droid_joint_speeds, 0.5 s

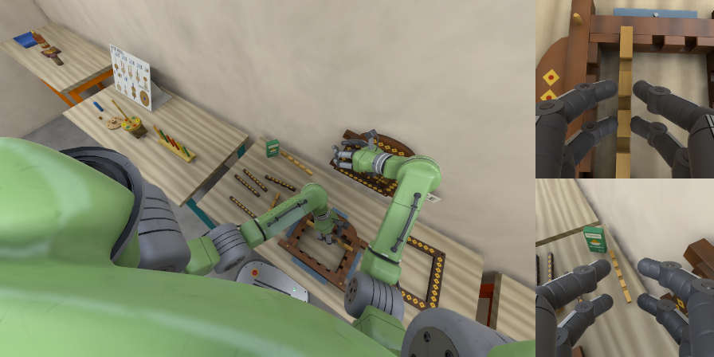R joints 5 -20 58 83 73 -99 76, 568 -69 301, 53 63 -57, 76 -65 0, 23, tips 18 -19 147, 18 19 147, -18 19 147, -18 -19 147. L joints -36 -19 55 50 58 -90 44, 353 -155 53, -14 -52 -85, -97 25 0, 13, tips 18 14 147, 18 -14 146, -18 -12 145, -18 12 145. Torso joints 749. Base. Camera 95 22 836, 46 17 -87, 35 -94 0

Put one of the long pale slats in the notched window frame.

[0.00, 0.00, 0.00, 0.00, 0.00, 0.00, 0.00, 0.82, 0.000, 0.000, 0.000, 0.000, 0.000, 0.000, 0.000, 0.000, 0.000, 0.000, 0.000, 0.000, -0.01, 0.03, -0.06, -0.03, -0.03, 0.07, -0.06, 0.90, 0.000, 0.000, 0.000, 0.000, 0.000, 0.000, 0.000, 0.000, 0.000, 0.000, 0.000, 0.000, 0.000, 0.000, 0.000, 0.000]
